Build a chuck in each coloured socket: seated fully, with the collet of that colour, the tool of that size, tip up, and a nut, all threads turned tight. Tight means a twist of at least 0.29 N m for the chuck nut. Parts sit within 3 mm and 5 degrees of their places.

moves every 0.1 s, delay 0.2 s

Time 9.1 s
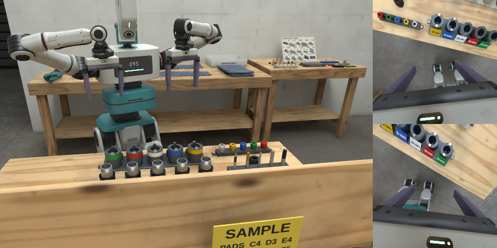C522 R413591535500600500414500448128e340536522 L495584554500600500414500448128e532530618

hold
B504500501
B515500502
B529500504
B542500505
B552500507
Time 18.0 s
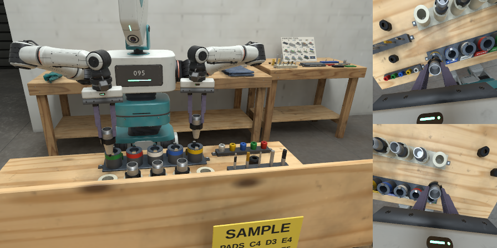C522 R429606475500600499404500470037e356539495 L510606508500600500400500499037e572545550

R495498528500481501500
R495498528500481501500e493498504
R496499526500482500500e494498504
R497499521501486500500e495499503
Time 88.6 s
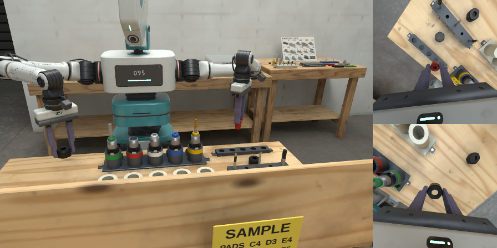C522 R391621465500600500425500434050e330552508 L551609523501600500451501413029e581566584

L452476488
L452475489
L451477488
L450482487
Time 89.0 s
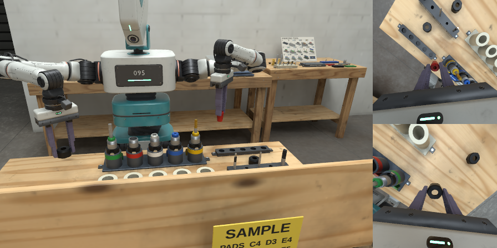C522 R391621465500600500425500434050e330552508 L530599518501600500451501413029e579551567

L448489487e477467462
L447497487e473469463
L446504487e470475461
L447510487e467481461
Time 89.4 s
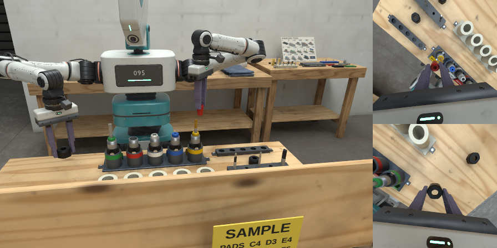C522 R391621465500600500425500434050e330552508 L508592513501600500451501413029e569537550

L448514487e465485462
L448515487e462489463
L448515487e459492465
L448516487e456495467
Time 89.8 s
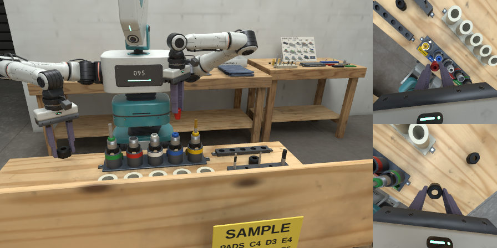C522 R391621465500600500425500434050e330552508 L486597508501600501451501413029e553529532

L448516487e454497470
L449516487e453500473
L451515487e455502477
L459512489
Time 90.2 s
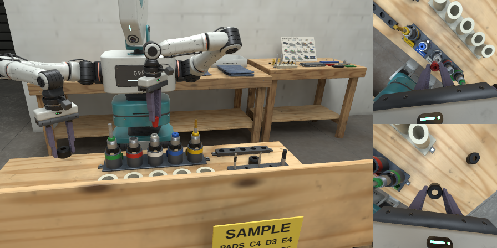C522 R391621465500600500425500434050e330552508 L463604502501600501451501413029e532528519

L469509491
L483505494
hold
hold
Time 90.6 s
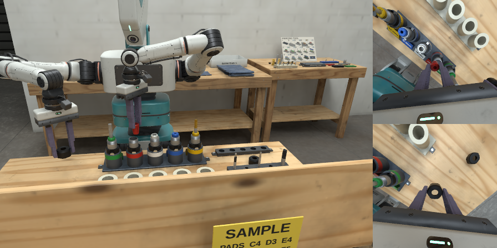C522 R391621465500600500425500434050e330552508 L447609499501600500451501413029e519529513

hold
L500507499
L500515499
L500521500
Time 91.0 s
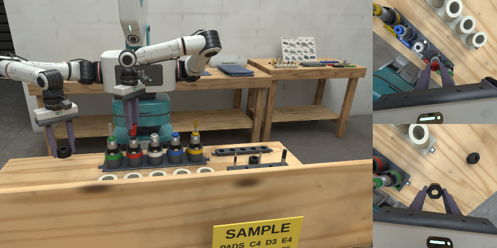C522 R391621465500600500425500434050e330552508 L447609498500600500451500413029e520530513

L500523500
L499519500
L500512500
L500505500
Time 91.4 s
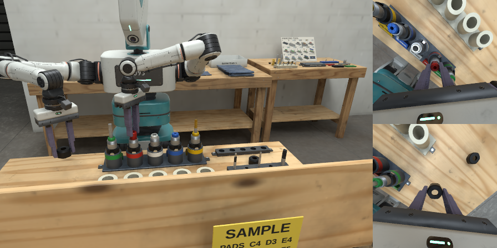C522 R391621465500600500425500434050e330552508 L447619498500600500451500413029e519534510

L500501500
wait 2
L500501500500500500510
L500499500
L500493500
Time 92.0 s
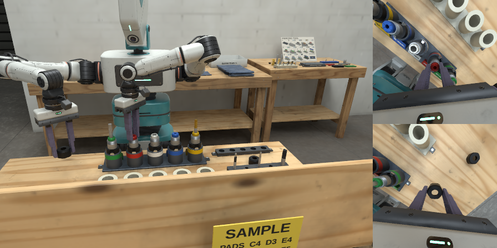C522 R391621465500600500425500434050e330552508 L447621498500600500451500413029e519534510

L502485500
L510475499
L521471498e520487513
L535482496e532493515
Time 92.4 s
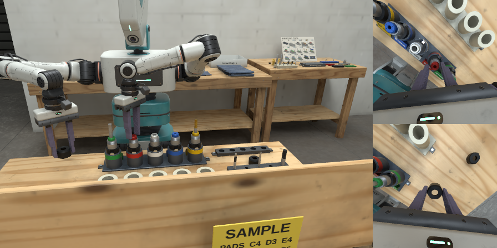C522 R391621465500600500425500434050e330552508 L448616498500600500451500413039e521532512

L546497495500500500482e541502515
L552505494e544508516
L552506494e542511518
L552506494e540512521
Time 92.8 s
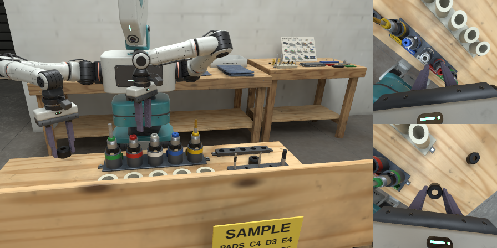C522 R391621465500600500425500434050e330552508 L464610496499600499451499413039e538532519

L552506494e537512523
L552506494e533512524
L551505495
L551505494
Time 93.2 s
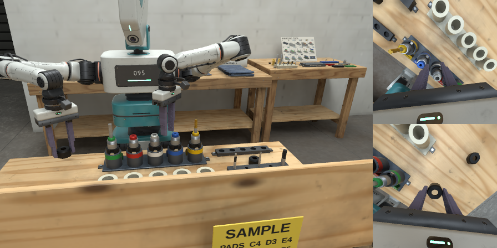C522 R391621465500600500425500434050e330552508 L488613493499600500451499413039e556537530

L552506494
L552506494
L551505494e518511525
L551505494
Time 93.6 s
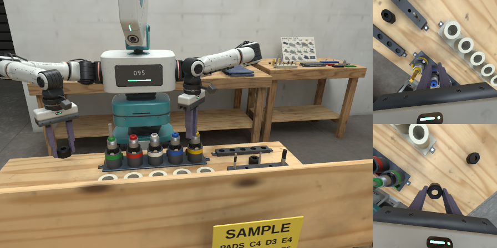C522 R391621465500600500425500434050e330552508 L510615491499600500451499413021e569545542

L552505494
L552506494
L551506494
L551506494
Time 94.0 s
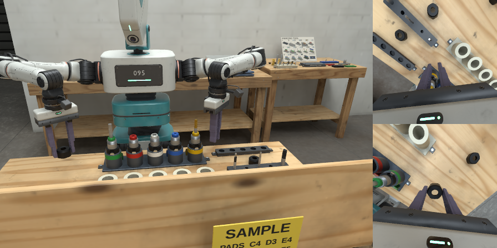C522 R391621465500600500425500434050e330552508 L533618488499600500451499413021e575551552

L551505494e505506512
L551505494e503503508
L548505494e502503505
L539504496
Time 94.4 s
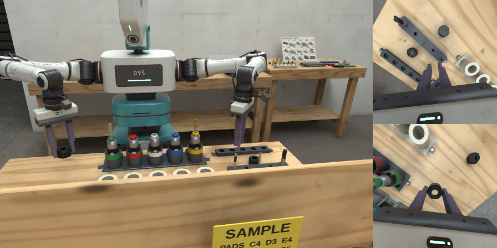C522 R391621465500600500425500434050e330552508 L556620485499600500451500413021e578554558

L529503497
L516501498
hold
L500500500500500499500
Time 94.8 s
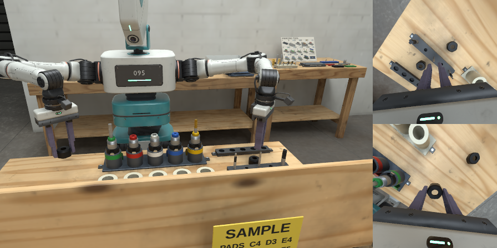C522 R391621465500600500425500434050e330552508 L572622484499600500451499413021e578555559

hold
L499502500
L499512499
L499525498
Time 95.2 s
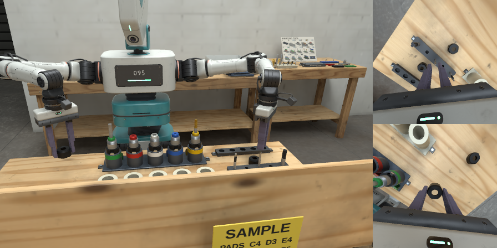C522 R391621465500600500425500434050e330552508 L572622484500600500451500413021e578555559

L500533499
L500534500
L500525500
L500514500
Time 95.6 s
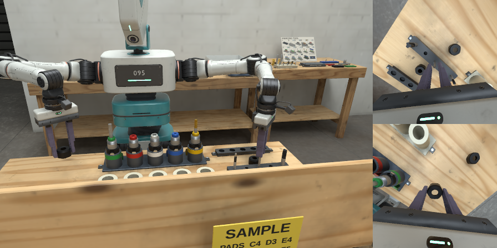C522 R391621465500600500425500434050e330552508 L572633483500600500451500413021e578559557

L500505500
L500501500
L500500500500500500479
hold
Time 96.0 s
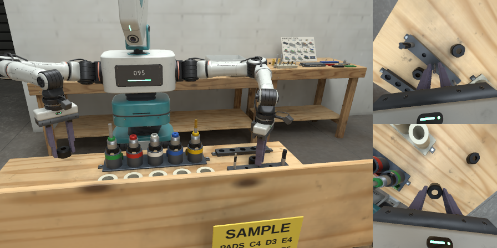C522 R391621465500600500425500434050e330552508 L572639483500600500451500413021e578560557

hold
hold
hold
hold
hold
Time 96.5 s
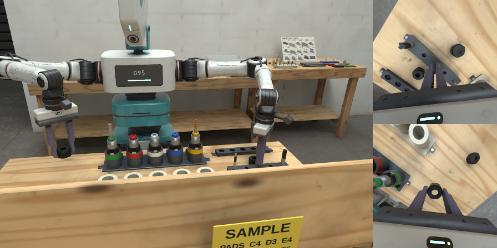C522 R391621465500600500425500434050e330552508 L572639483500600500451500413007e578560557

hold
L500493500
L500485500
L500478500
L499473500e499490502
L492466502
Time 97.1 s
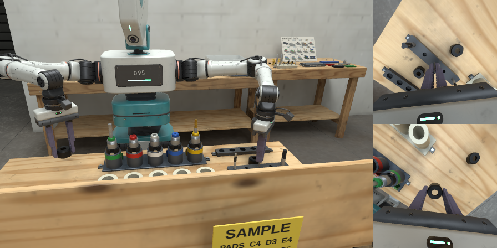C522 R391621465500600500425500434050e330552508 L572633483500600500451500413007e578559558

L482461505
L468468509
L458478511
L454484512
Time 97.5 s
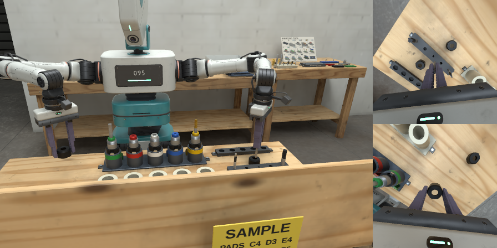C522 R391621465500600500425500434050e330552508 L564618485500600500451500413007e578554559

L453485512e497489497
L453484513
L452484513
L452485513
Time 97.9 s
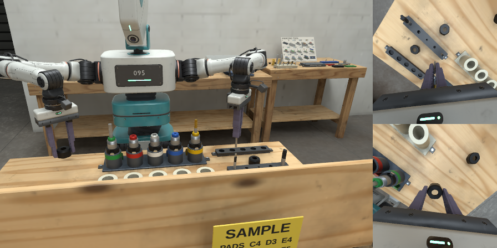C522 R391621465500600500425500434050e330552508 L543611491501600500451500413007e577550558

L453485512
L453484512e488481485
L453485512e486479484
L452488512e484480482
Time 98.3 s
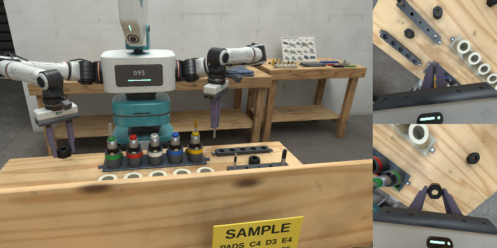C522 R391621465500600500425500434050e330552508 L523604496501600500451500413007e573544552

L451492513
L452498513
L455502512
L462504510
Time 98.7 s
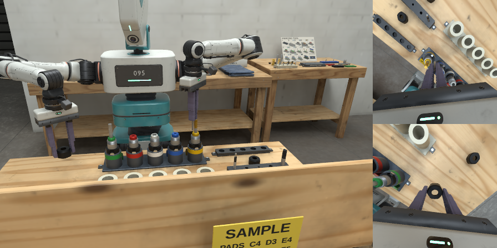C522 R391621465500600500425500434050e330552508 L501601502501600500451500413007e564535542

L472504507e484490487
L486502503
L496501501
hold
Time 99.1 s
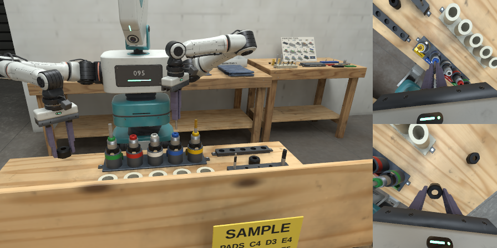C522 R391621465500600500425500434050e330552508 L489602505501600500451500413007e557531536

hold
L500503499
L500507498
L500508499
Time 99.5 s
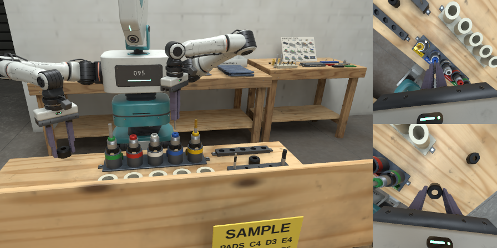C522 R391621465500600500425500434050e330552508 L489603505500600500451500413007e557531536

L500505499
L500502500
hold
hold
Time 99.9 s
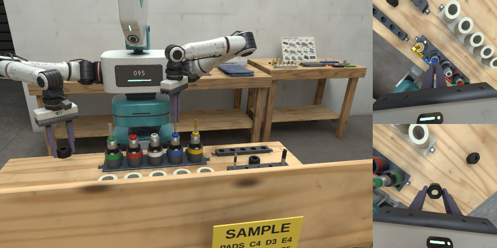C522 R391621465500600500425500434050e330552508 L489605505500600500451500413007e557532535

hold
L500505500
L501509500
L501510500
L500511500
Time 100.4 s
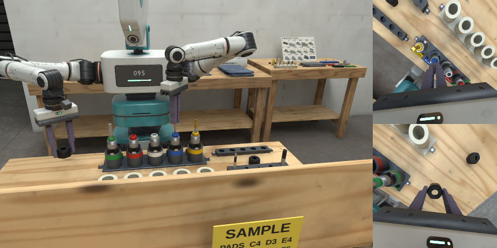C522 R391621465500600500425500434050e330552508 L489607505500600500451500413007e557533535

L500515500
L500519500
L500517500
L500512500e499501498
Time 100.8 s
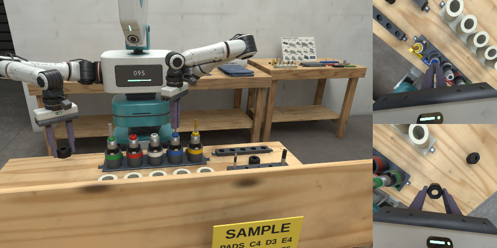C522 R391621465500600500425500434050e330552508 L489614505500600500451500413007e558536533

L500506500
hold
hold
L500501500500500500514
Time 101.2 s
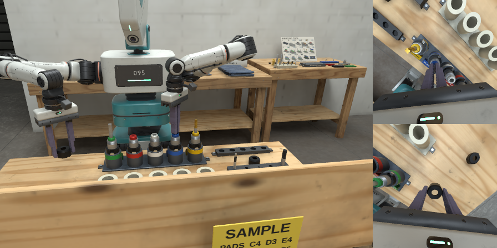C522 R391621465500600500425500434050e330552508 L489617505500600500451500413007e557536532

L500498500
L500486500
L500472500
L500459500500499500500
L503453499500498500500
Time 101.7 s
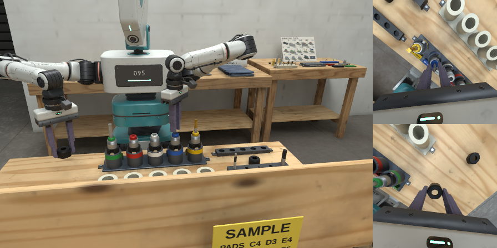C522 R391621465500600500425500434050e330552508 L489611505500600500451500413021e558534534

L515460494500496500500e505490516
L529473488500495500500e511498518
L540492483501495500503e517509516
L545508481501495500500
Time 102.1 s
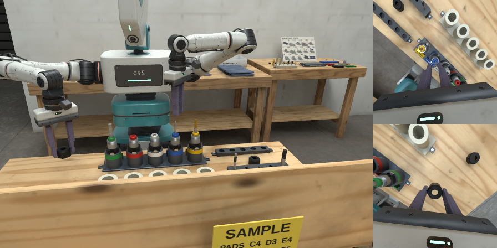C522 R391621465500600500425500434050e330552508 L495594502500600499456499410021e560530541

L545517480500495499500
L544521481499495499500
L544523482500495499500
L544524481500495499500
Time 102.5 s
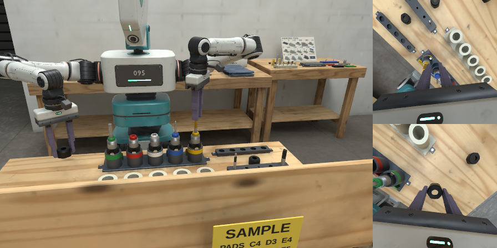C522 R391621465500600500425500434050e330552508 L515600494499600500463500407024e568539546

L543524481499495499500e509514508
L542524482499496499500e507512507
L540526482499496500500e506512505
L537528484500495500500
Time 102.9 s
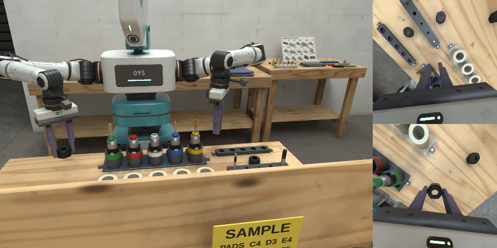C522 R391621465500600500425500434050e330552508 L534610485500600500470500405024e573546550

L529525488500496499500
L519520492499497499500
L509511496
hold
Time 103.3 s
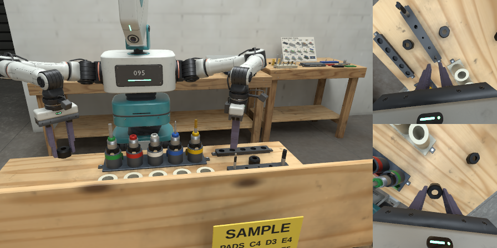C522 R391621465500600500425500434050e330552508 L547621480500600501475500403024e574551550

hold
hold
hold
L499512499
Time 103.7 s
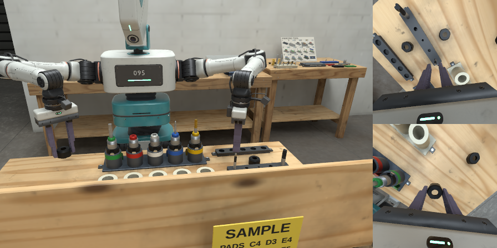C522 R391621465500600500425500434050e330552508 L548622480500600500476500403024e574551550

L499525498
L500534499
L500534500
L500525500
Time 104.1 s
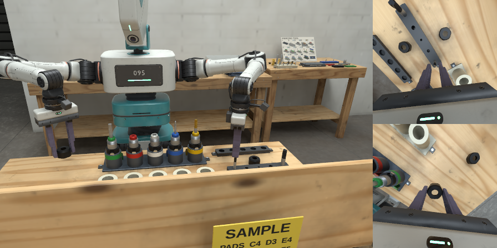C522 R391621465500600500425500434050e330552508 L547631479500600500476500403024e574554548

L500514500
hold
L500501500
hold
